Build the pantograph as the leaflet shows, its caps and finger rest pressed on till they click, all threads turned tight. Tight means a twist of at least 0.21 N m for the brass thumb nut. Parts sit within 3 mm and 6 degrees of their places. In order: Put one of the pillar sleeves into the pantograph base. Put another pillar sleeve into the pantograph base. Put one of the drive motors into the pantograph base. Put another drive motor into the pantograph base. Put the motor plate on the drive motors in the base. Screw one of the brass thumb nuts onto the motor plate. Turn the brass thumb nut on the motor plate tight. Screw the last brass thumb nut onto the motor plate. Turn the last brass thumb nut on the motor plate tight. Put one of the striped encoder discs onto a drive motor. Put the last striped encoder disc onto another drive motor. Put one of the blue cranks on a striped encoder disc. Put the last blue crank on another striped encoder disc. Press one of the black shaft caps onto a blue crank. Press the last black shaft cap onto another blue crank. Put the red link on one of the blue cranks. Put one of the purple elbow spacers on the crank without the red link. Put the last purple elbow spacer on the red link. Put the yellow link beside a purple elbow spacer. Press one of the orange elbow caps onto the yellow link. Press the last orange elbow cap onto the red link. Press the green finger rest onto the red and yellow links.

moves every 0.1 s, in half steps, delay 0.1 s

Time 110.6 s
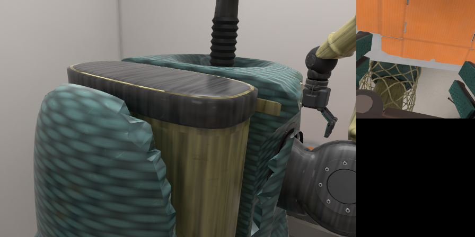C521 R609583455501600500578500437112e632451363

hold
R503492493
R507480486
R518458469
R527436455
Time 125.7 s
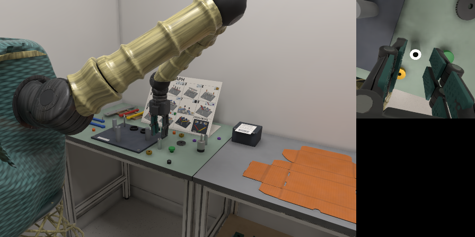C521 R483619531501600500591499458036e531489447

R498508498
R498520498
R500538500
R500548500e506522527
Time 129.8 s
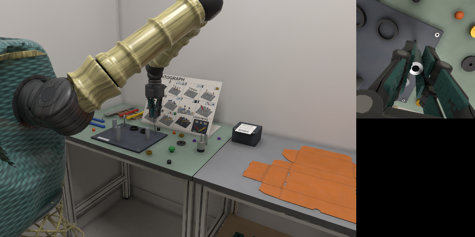C521 R476610565501600500591499458013e519486474

R498512500
R498512500
R500510500
R500508500
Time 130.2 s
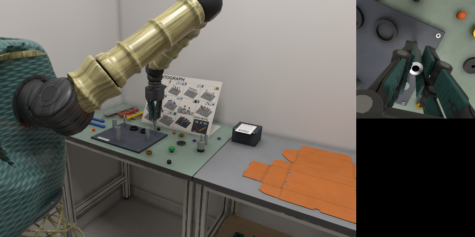C521 R476612565501600500591499458013e519487476

R500510500e504508501
R498510500e505510503
R500508500
R500504500
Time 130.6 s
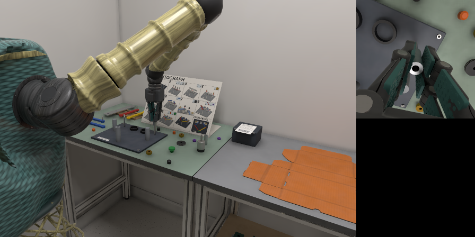C521 R476614565501600500591500458013e520489476

hold
hold
R498510500
R498520500
R500536500
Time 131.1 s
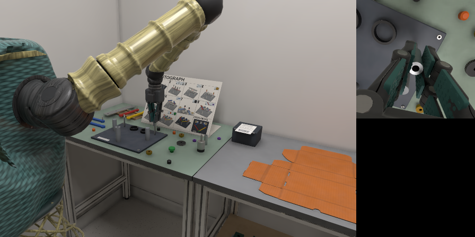C521 R476616565501600500591500458013e520489477

R500546500
R500542500e504520518
R500532500
R500522498
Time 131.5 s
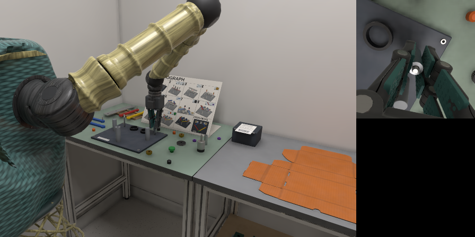C521 R476624565501600500591499459013e520493481

R498512498
hold
R500502500
hold
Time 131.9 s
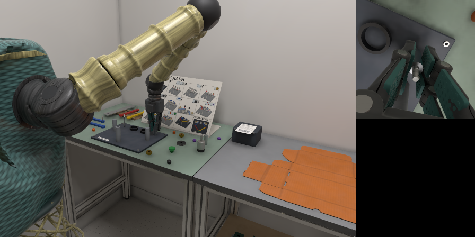C521 R475628565501600500591500459013e520494483

hold
R500500500
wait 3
R498500500500500500517
hold
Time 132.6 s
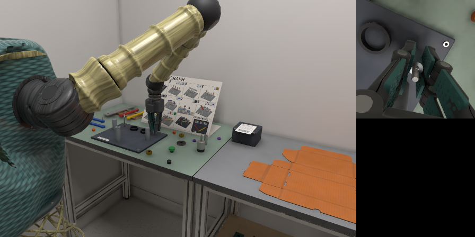C521 R476628565500600500591500458013e520494483

hold
hold
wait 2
R500482500
R502462500
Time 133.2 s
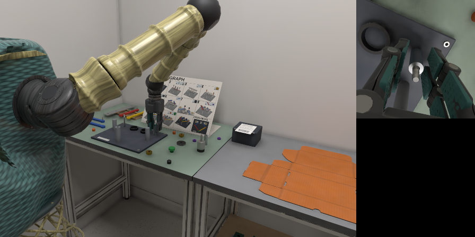C521 R475628565500600500591500458030e520494483

R508434498e506474462
R521418493500500500506e512474444
R553428482e524484427
R586450472e537500418
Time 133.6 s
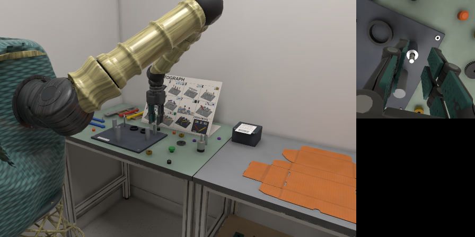C521 R478615564500600500591500458033e521489475

R609474465e545514416
R619494463e545526420
R617504463e543532427
R619508463e537532430
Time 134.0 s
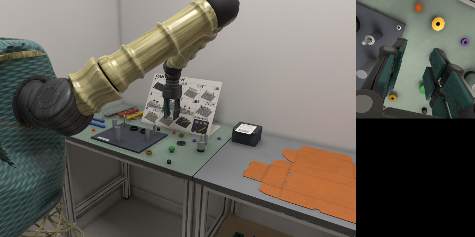C521 R500608557500600500591500458036e530491457

R620510461e534534433
R616514461e531536438
R605526466e526536453
R586538474e522534468
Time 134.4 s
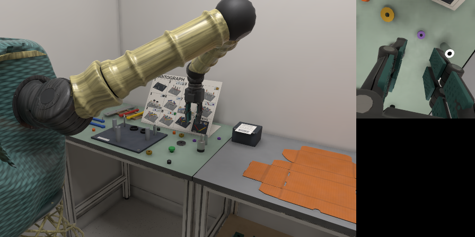C521 R525610549499600500591501458036e538499441

R552542484
R519536494
R504522499
hold
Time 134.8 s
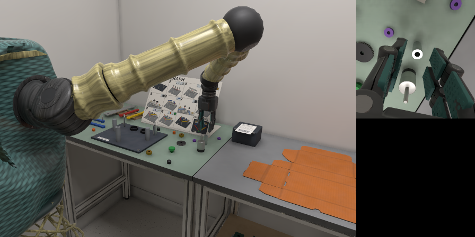C521 R538618545500600500591500458036e541505438

hold
hold
hold
R500508498
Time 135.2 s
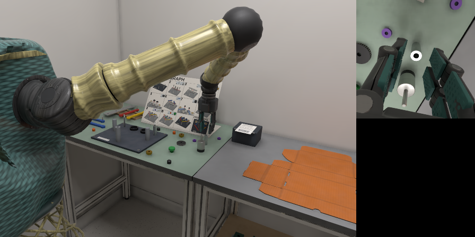C521 R538619545500600500591500458036e541505438

R499520496
R500536498
R500544500e507520513
R500540500
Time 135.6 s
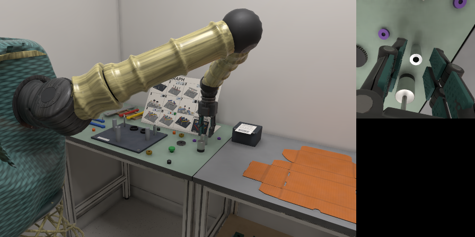C521 R538625544500600500591500458036e541506440

R500526500
R498510498
hold
R498498500
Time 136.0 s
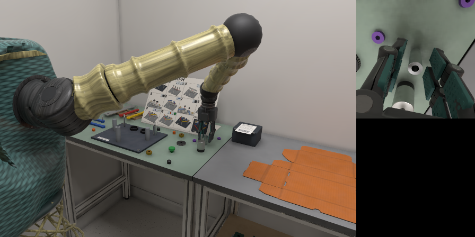C521 R538630544500600500591500458036e542509442

R500500500500500500464
hold
hold
R498498500
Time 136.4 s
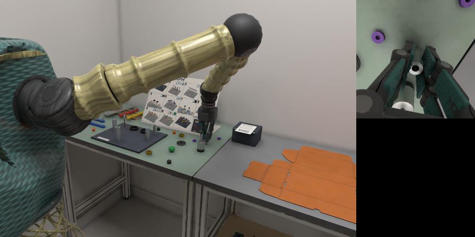C521 R538630544500600500591500458014e542509442

hold
hold
hold
R498480500
R491462504
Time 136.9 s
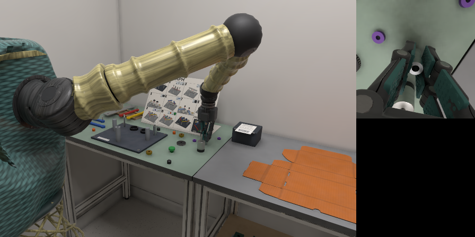C521 R538630544500600500591500458013e542509442

R462446515e488474501
R433442530e482466519
R407448542e473458543
R390462547e467458561
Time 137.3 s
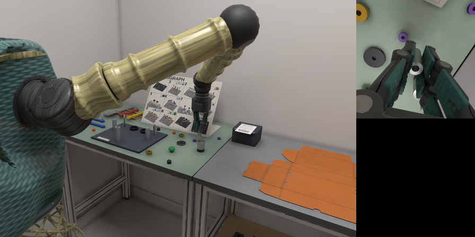C521 R528618549501600500591500458013e540504443

R382470549e463462570
R382474551e461464572
R380476552e458466575
R380476552e452468577
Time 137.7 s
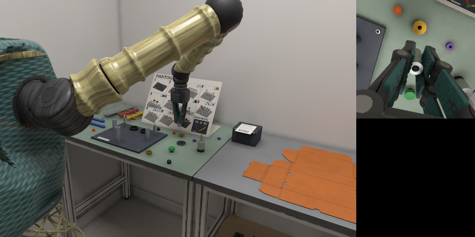C521 R503612560501600500591499458013e531495458

R380474552e449470575
R382474551e447474574
R382476551e441476575
R384476551e439478573
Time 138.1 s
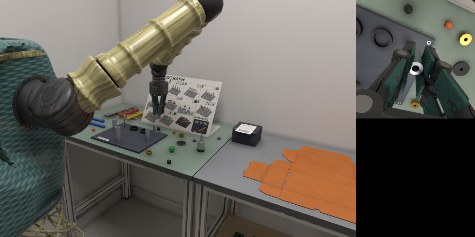C521 R477607571501600500591499458013e520487475

R382474551e436480572
R380474552e432482573
R380480552e428488572
R386486550e430494569
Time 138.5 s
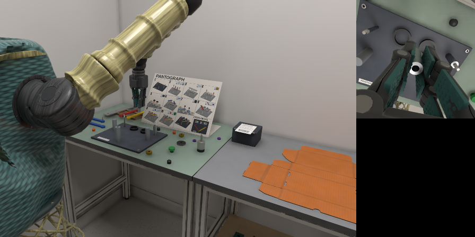C521 R451601582501600500591499458013e505483491

R405504542e440502561
R431518532e454510551
R463532517e477516536
R491536504e492516520
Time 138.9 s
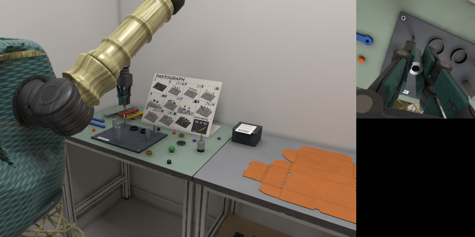C521 R432603590501600500591499458013e491483505

R502524500e502510508
Re500504502
hold
hold
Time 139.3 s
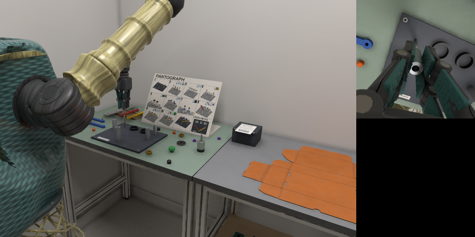C521 R432607591500600500591500458013e491485507

hold
hold
hold
R502500498
hold
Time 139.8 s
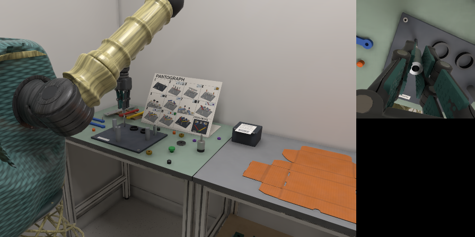C521 R432607591500600500591500458013e490485507

hold
hold
hold
R498502502
R498506502
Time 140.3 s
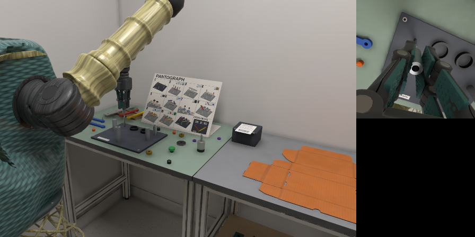C521 R433607590500600500591500458013e491485507

R498510502
R498510500
R498510500
R500510500
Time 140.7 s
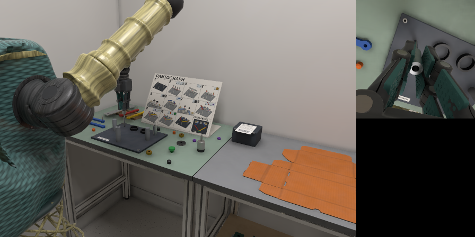C521 R432609591500600500591500458013e490485508

R500510500
R500510498
R500508498
R500508500e503508503
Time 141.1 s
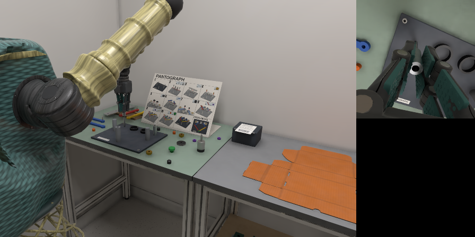C521 R432612591500600500591500458013e490486509

R500510500e503508505
R500510500e501506506
R500510500e499504504
R500510500e499506504
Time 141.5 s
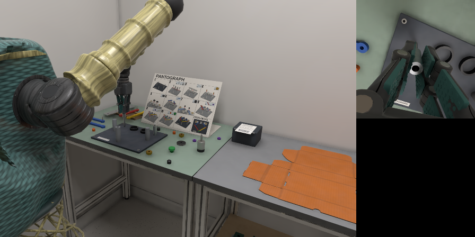C521 R432614591500600500591500458013e490487510

Re498504502
hold
hold
hold
R500510500
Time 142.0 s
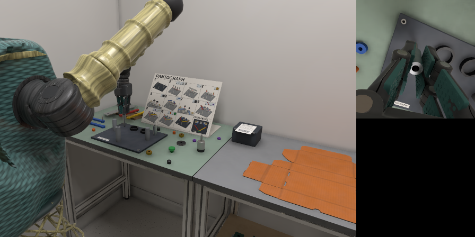C521 R432615591500600500591500458013e490488511

R500522500
R500536500
R498546500e497522521
R498542500e498522519
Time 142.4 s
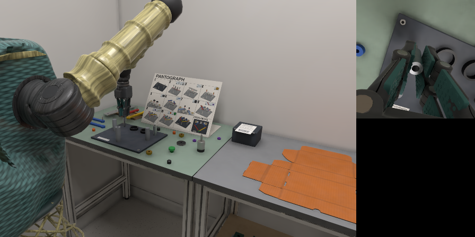C521 R433620591500600500591500458013e489490513

R500534498e497518515
R500522498e498512509
R500512500e497506507
R500506500e498502502
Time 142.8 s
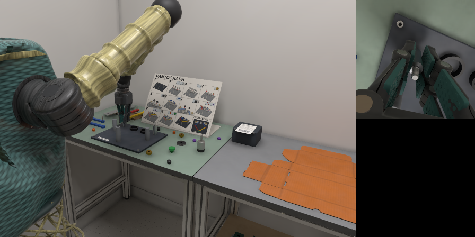C521 R432627591500600500591500458013e489494516

Re500502502
hold
hold
R500500500
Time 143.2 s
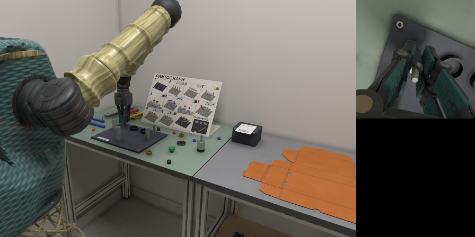C521 R433628591500600500591500458013e489494516

hold
hold
hold
R500500500500500500517
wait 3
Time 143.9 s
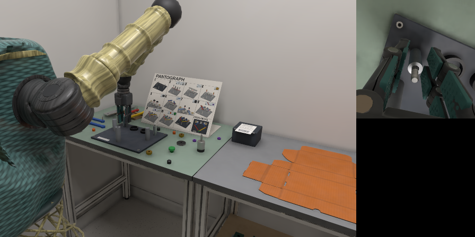C521 R433628591500600500591500458030e489494516

hold
hold
R498484500
R496464499
R489436498e499468478
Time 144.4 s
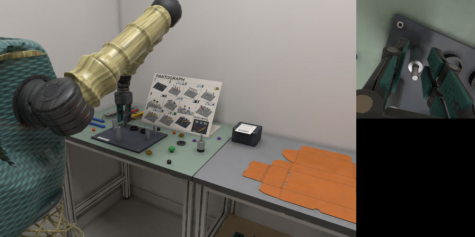C521 R432626591500600500591500458030e489493516

R475420497500500498521e492460475
R439430495e470462493
R404452493e445468512
R384476493e430476526
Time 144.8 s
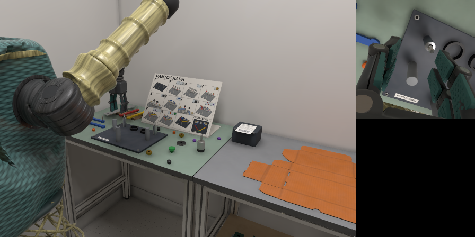C521 R423611590501600500591499459051e486486512

R377492489e420486535
R374502487e416492537
R375502489e416494535
R375504491e413498534
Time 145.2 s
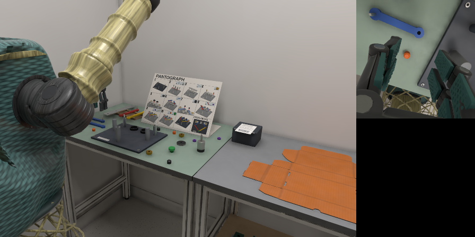C521 R396609588501600500591499458051e469482519

R375504491e413502532
R375506489e411504530
R377510489e410508529
R389522490e416514527
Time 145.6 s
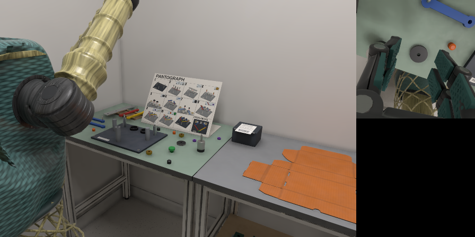C521 R369610586501600500591499458051e449482526

R410534492e426522527
R446538496e453522521
R479536497e479518515
R498520498
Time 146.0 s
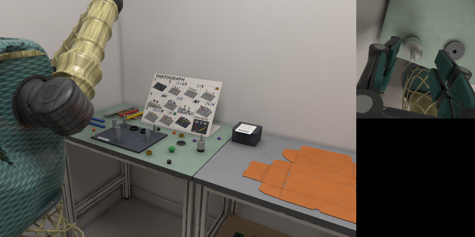C521 R352617584501600500591499458051e432486532

R502506500
hold
hold
R498508502
R497520503
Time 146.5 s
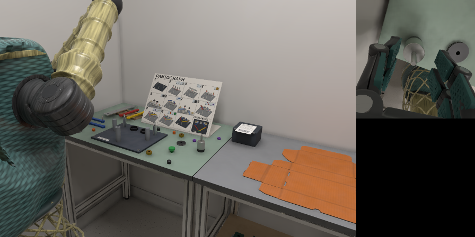C521 R352619584501600500591499459051e432487533

R496538501
R498548500
R498542498e491524514
R500526500
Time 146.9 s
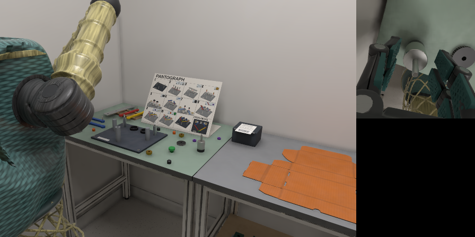C521 R352627585501600500591499459051e429491535

R502512500
hold
hold
R500500500500500500460
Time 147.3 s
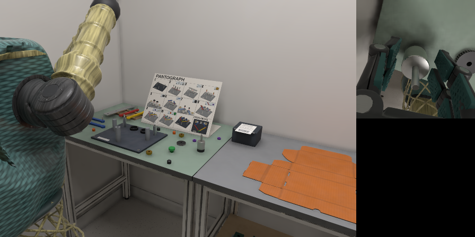C521 R352630585501600500591499459051e428493537

R500500500500500500460
R500500500500500500460
R500500498500500500467
hold
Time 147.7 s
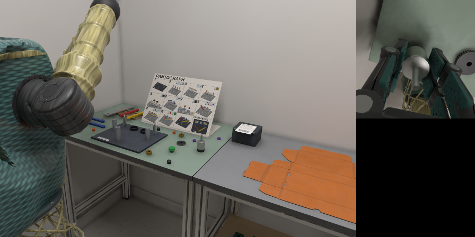C521 R352630585501600500591499459033e428493537

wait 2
R500482500
R504460501
R529436500e537464475
R557424499e566458467
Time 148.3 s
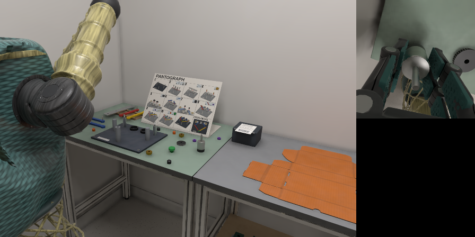C521 R352626585501600500591499459033e429491535

R588436499e588462464
R612454497e598470461
R623472499e600478461
R627480498e597484460
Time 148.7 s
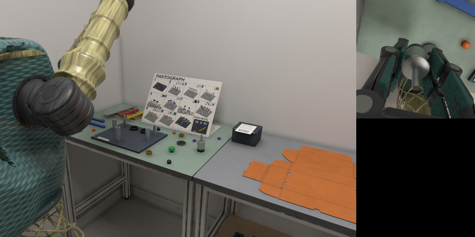C521 R370613584500600500591500458033e447482527

R629484498e595490458
R629484498e594492454
R627484498e591496451
R627484498e589498447
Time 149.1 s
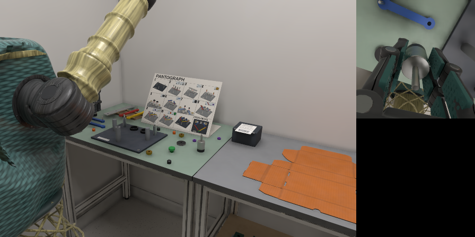C521 R394610584500600500591500459032e468480518

R629484498e586500446
R627486498e584504446
R625498498e579512451
R618518498e569520460
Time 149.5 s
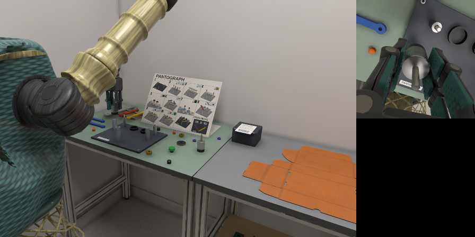C521 R422607583500600500591500459032e488480506

R590546498e547530483
R559568499e526536508
R527566500e509530521
R506546501
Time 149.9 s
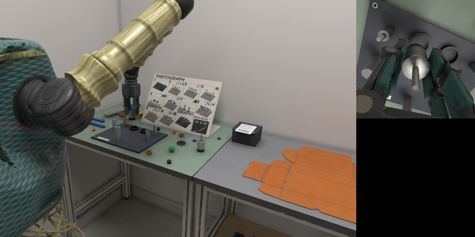C521 R444614582500600500591500458032e499487502

R500522500
R498504500
hold
hold
